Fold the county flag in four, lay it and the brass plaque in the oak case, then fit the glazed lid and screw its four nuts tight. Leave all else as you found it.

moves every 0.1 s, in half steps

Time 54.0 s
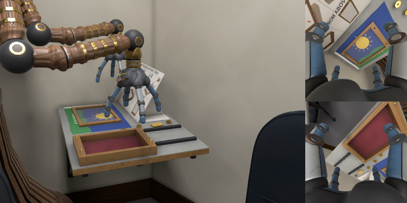C517 R481598545500600500464500593195t500390679i609500679m500609679r391500679e391536493 L450592671500600500536500407195t500610679i610500679m500390679r390500679e368527607

R497498501 L497498501
Le495512513
Le484532532
Le477542545
Le476542549
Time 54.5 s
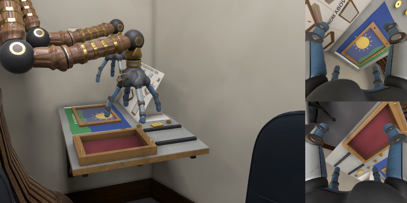C517 R481598545500600500464500593195t500390679i609500679m500609679r391500679e391536493 L450592671500600501536501407195t500610679i610500679m500390679r390500679e365533612

Le477538549
Le481534551
Le483532551
Le484530549
Le486526550
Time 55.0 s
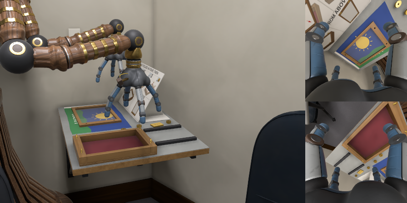C517 R481598545500600500464500593195t500390679i609500679m500609679r391500679e391536493 L450592671500600501536501407195t500610679i610500679m500390679r390500679e359543626

Le488522549
Le489520547
Le490516543
Le493514542
Le494512540
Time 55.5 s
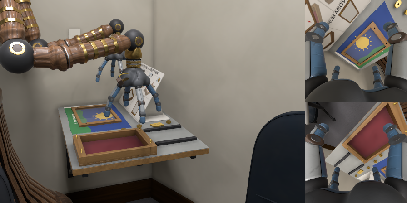C517 R481598545500600500464500593195t500390679i609500679m500609679r391500679e391536493 L450592671500600501536501407195t500610679i610500679m500390679r390500679e355548639

Le494510538
Le496508535
Le496508533
Le497508531
Le498506529
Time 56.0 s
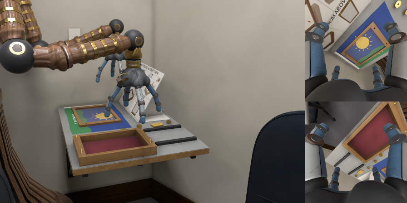C517 R481598545500600500464500593195t500390679i609500679m500609679r391500679e391536493 L450592671500600501536501407195t500610679i610500679m500390679r390500679e353551649

Le498504527
Le499502525
Le501502522
hold
hold
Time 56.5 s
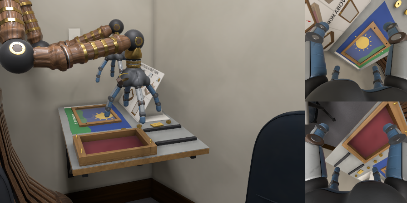C517 R481598545500600500464500593195t500390679i609500679m500609679r391500679e391536493 L450592671500600500536500407195t500610679i610500679m500390679r390500679e352552655

hold
Li501500500r499500500
Li509500496r491500496
Li521500490r479500490
Li529500483r471500483
Li522500487r478500487
Li515500489r485500489
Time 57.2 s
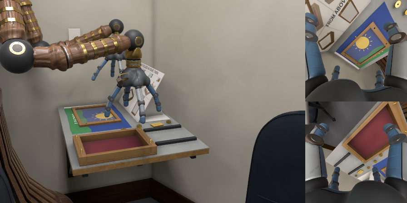C517 R481598545500600500464500593195t500390679i609500679m500609679r391500679e391536493 L450592671500600500536500407195t500610679i636500665m500390679r364500665e352552655

Li509500493r491500493
Li506500495r494500495
Li504500497r496500497
Ri502500499r498500499
Ri510500496r490500496
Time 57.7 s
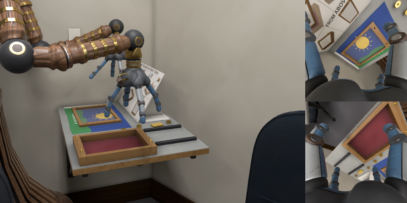C517 R481598545500600500464500593195t500390679i610500679m500609679r390500679e391536493 L450592671500600500536500407195t500610679i646500657m500390679r354500657e352552655

Ri521500490r479500490
Ri525500487r475500487
Ri522500487r478500487
Ri516500489r484500489
Ri511500491r489500491
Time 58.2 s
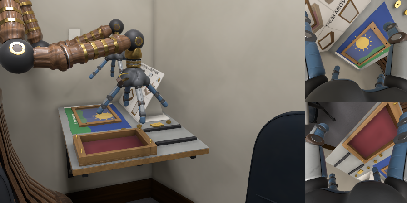C517 R481598545500600500464500593195t500390679i641500662m500609679r359500662e391536493 L450592671500600500536500407195t500610679i646500657m500390679r354500657e352552655

hold
hold
R475488521500522500500t500504500m500496500e498498495 L504496489500532500500t500495500m500505500
R450480541500544500500t500510500m500490500e493496489 L512494474500564500500t500490500m500510500
R437476555498556499500t500512500m500489500e482508504 L516494470500578500500t500488500m500512500
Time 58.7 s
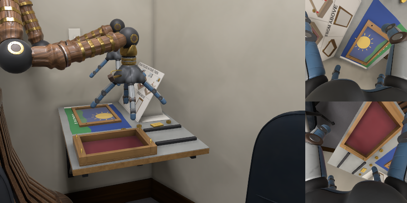C517 R474595551500600500485500599185t500397679i646500658m500602679r354500658e390535491 L452591667500600500505500400185t500602679i646500657m500398679r354500657e353552655

R431474560500562500500t500510500m500489500e466532534 L514494469498580499500t500490500m500511500
R427472565500564500500t500507500m500489500e452548559 L514494467498582499500t500493500m500511500
R424472566499566502500t500505500m500489500e455546564 L517494466501584498500t500495500m500511500
R433474560499562502500t500505500m500489500e477524538 L520492465501586498500t500495500m500511500
R446480548499550502500t500506500m500489500e500504504 L518492464498588499500t500494500m500511500
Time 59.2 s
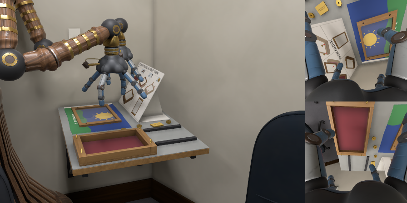C517 R456588568501600500543500590158t500409679i646500658m500586679r354500658e379544502 L457590658500600500431500428157t500591679i646500657m500414679r354500657e357550654

R464488527499530502500t500507500m500489500e511496493 L518492462497590501500t500493500m500511500
R483494511t500508500m500489500e508498496 L518492462500592500500t500492500m500511500
R495498502501502503500t500508500m500489500 L518492462501592498500t500492500m500512500
Rt500508500m500489500 L518494464498590499500t500492500m500512500
Rt500508500m500488500 L518494464498590499500t500492500m500512500
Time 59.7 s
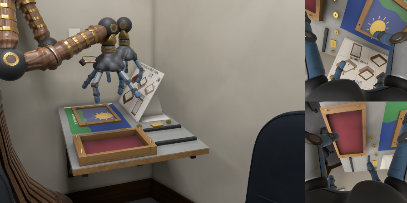C517 R453588570500600500551500586132t500420679i646500658m500571679r354500658e380544501 L463589648500600500400500499131t500580679i646500657m500430679r354500657e363548654

Rt500508500m500488500 L518492464500590500500t500492500m500512500
Rt500508500m500488500 L516492463500590500500t500492500m500512500
Rt500508500m500487500 L518492464498590499500t500491500m500512500
Rt500511500m500487500 L518492464498592499500t500489500m500512500
Rt500512500m500487498 L518492464500592500500t500488499m500513497
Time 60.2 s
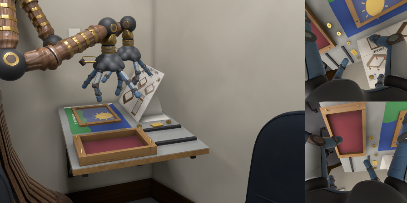C517 R453588570500600500551500586097t500435679i646500658m500551679r354500658e380544501 L469587637499600500442499582096t500565679i646500657m500449679r354500657e369545654

Rt500512500m500487492 L517492461498590499500t500488500m500513493
Rt500513500m500488488 L518492464498590499500t500488500m500512489
Rt500513500m500489486 L518492464499590497500t500488500m500511486
Rt500513495m500490490 L518492464499590497500t500488496m500511490
Rt500513489m500496495 L514492467498584499500t500488491m500504495
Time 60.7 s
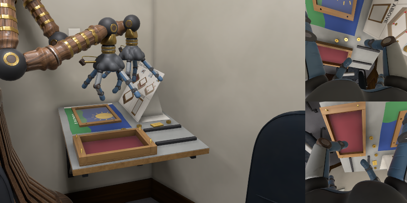C517 R453588570500600500551500586058t500455677i646500658m500533663r354500658e380544501 L474585626499600500525500597058t500545677i646500657m500468663r354500657e377541655

Rt500511488m500496499 L512492473500570500500t500490489m500504499
Rt500512489 L507494481500546500500t500488488
Rt500508497m500496499 L501496492498518499500t500490494m500503498
Ri495500504m500490494r505500504 L497498501t500495500i497500502m500510495r503500502
Rt500497501i501500500m500499500r499500500 Lt500503501i499500500m500501500r501500500
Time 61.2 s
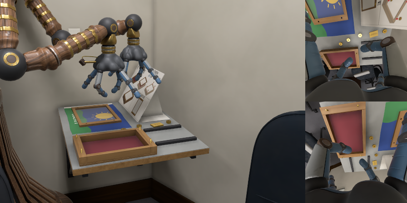C517 R453588570500600500551500586037t500469666i644500659m500526660r356500659e380544501 L476585623499600500551500586038t500531666i644500659m500474660r356500659e380539656

Rt500499496m500502501 Lt500501498i501500499m500498502r499500499
Rt500501496 Lt500499497
Rt500502498m500502501 Lt500498498m500498501
R495498502t500503498i497500503m500493496r503500503 L496498500t500497498i496500503m500507496r504500503
Rt500500501i501500500m500501500r499500500 Lt500498499i499500500m500499500r501500500
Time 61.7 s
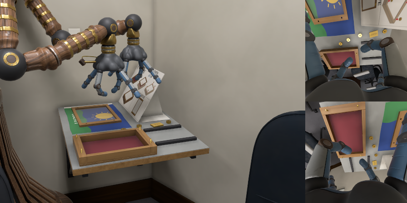C517 R453588570500600500551500586037t500470662i645500658m500526661r355500658e380544501 L476585623499600500551500586037t500531663i644500659m500474661r356500659e380539656

Rt500501500
Ri501500499r499500499 Lm500496502
Li501500500r499500500
Li500500501 B500500501
Ri502500498m500500501r498500498 Li500500501r500500501 B498498506
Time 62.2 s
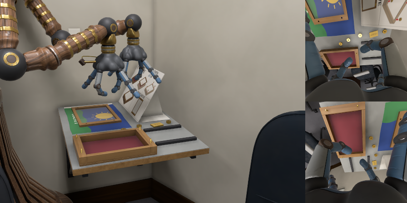C517 R453588570500600500551500586040t500470663i644500659m500530662r356500659e380544501 L476585623499600500551500586040t500530662i646500657m500470663r354500657e380539656

B494494515
B490489526
B486485535
B483481544
B480478553
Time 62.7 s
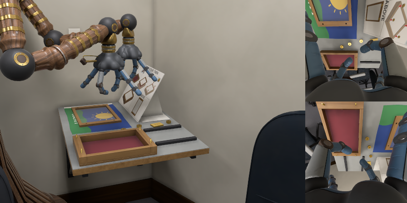C517 R452587578500600500539500592040t500470663i644500659m500530663r356500659e387544500 L468584633499600500539500592040t500530663i646500658m500470663r355500658e371539654

L496498503r499500499 B478475561
B476472567
B475470572
B473468576
B472467578
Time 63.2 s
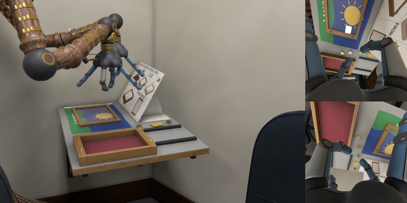C517 R449588593500600500514500599040t500470663i644500659m500530663r356500659e406544501 L449585651499600500513500599040t500530663i646500658m500470663r355500659e350539645

B472466579
B472466579
B472467578
B473469575
B475471570
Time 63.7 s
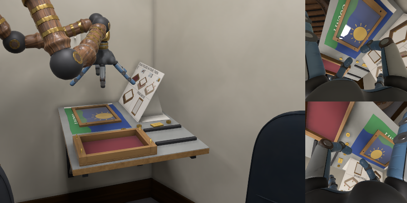C517 R440588608500600500484500599040t500470663i644500659m500530663r356500659e426544507 L423584663500600500484500599040t500530663i646500658m500470663r355500659e330539629

B477473564
B479476558
B482479550
B485483541
B488487532
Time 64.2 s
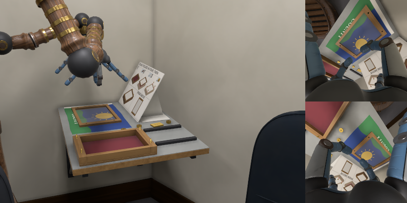C517 R432588616500600500466500594040t500470663i644500659m500530663r356500659e438544515 L405584667500600500465500594040t500530663i646500658m500470663r355500659e319539615

B492491522
B496495512
hold
R498498499
hold
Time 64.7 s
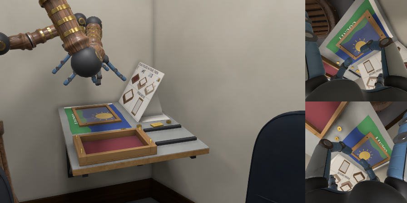C517 R430588618500600500463500593040t500470663i644500659m500530663r356500659e440544518 L402585668500600500462500593040t500530663i646500658m500470663r355500659e317539611

hold
hold
R497502497 L497502497
R498514499e499516504 L498514499e503512503
R498528499e499534504 L496528501e503528503
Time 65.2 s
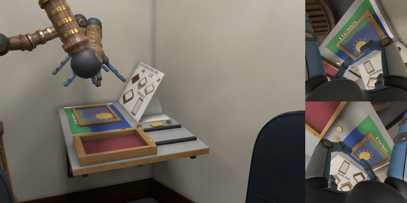C517 R430590617500600500463500593040t500470663i644500659m500530663r356500659e440545517 L402587667499600500462500593040t500530663i646500658m500470663r355500659e317540611

R498540499e501542504 L498540501e503540503
R498550501e501542502 L498550499e501542502
R498550499e501542502 L497548497e501540502
R497542497e501542502 L497542497e502540501
R497540497e499542502 L498540499e503540503
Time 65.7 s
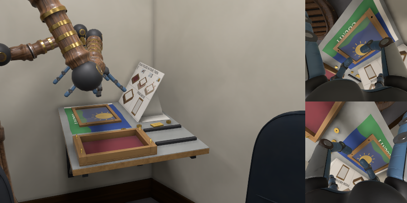C517 R430603617500600500463500593040t500470663i644500659m500530663r356500659e441556517 L402600667500600500462500593040t500530663i646500658m500470663r355500659e317552611

R498540499e499542504 L498540499e503538503
R498536499e499542504 L498536499e503538503
R498536499e499542504 L498536499e503538503
R498532499e499542504 L498532499e503538503
R498520499e500536506 L498520499e506530505
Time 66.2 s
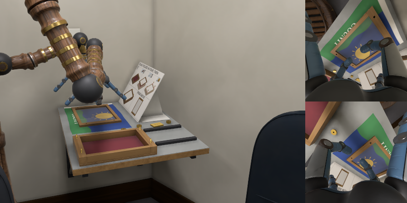C517 R430613617500600500463500593040t500470663i644500659m500530663r356500659e440568517 L402610667500600500462500593040t500530663i646500658m500470663r355500659e317563611

R498506499
hold
hold
hold
hold
hold
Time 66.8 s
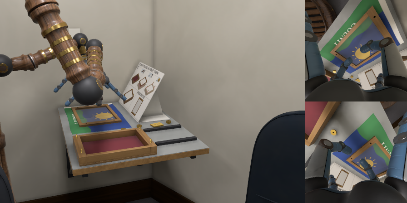C517 R430613617500600500463500593040t500470663i644500659m500530663r356500659e440570517 L402610667500600500462500593040t500530663i646500658m500470663r355500659e318565611

Le491494519
Le483492532
Le481492535
Le481490535
Le481488535
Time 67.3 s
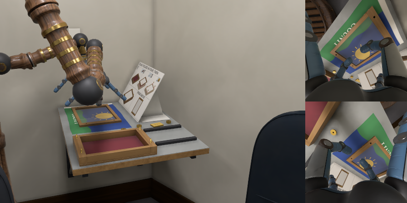C517 R430613617500600500463500593040t500470663i644500659m500530663r356500659e440570517 L402611667499600500462500593040t500530663i646500658m500470663r355500659e313564618

Le481486535
L498498499e482486537
Le483484539
Le483482539
Le483478539
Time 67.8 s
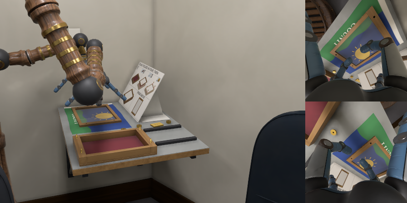C517 R430613617500600500463500593040t500470663i644500659m500530663r356500659e440570517 L402610668499600500462500593040t500530663i646500658m500470663r355500659e308560627

Le483476541
Le483474541
Le484472543
Le486470542
Le486468542
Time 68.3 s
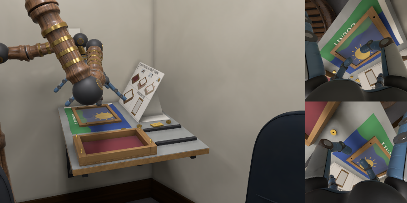C517 R430613617500600500463500593040t500470663i644500659m500530663r356500659e440570517 L402611668499600500462499593040t500530663i646500658m500470663r355500659e303554638

Le488466543
Le488462543
Le490458543
Le492456542
Le494454542
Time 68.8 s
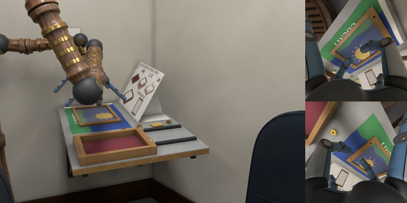C517 R430613617500600500463500593040t500470663i644500659m500530663r356500659e440570517 L402611667499600500462500593040t500530663i646500658m500470663r355500659e299543650

Le496452541
Le499458532
hold
hold
hold
hold
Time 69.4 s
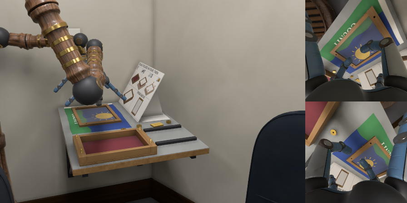C517 R430613617500600500463500593040t500470663i644500659m500530663r356500659e440570517 L402610668499600500462500593040t500530663i646500658m500470663r355500659e298536656

R499514517e525490520 L505514515
R500532540e552476541 L514530533
R500546556e567466557 L523542547
R500552563e554472561 L525550555501502498500
R499554552e521490548 L525552553
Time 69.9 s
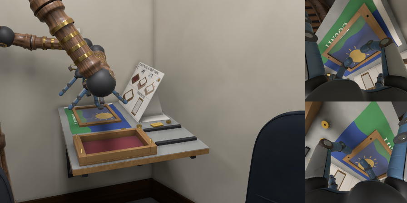C517 R431623628500600499463501593040t500470663i644500659m500530663r356500659e452564528 L407620677499600499463501593040t500530663i646500658m500470663r355500659e306534655

R496554535 L520548544
R496556516 L511542528
R497558503 L503536511
R498554499 L499522502
R498544499
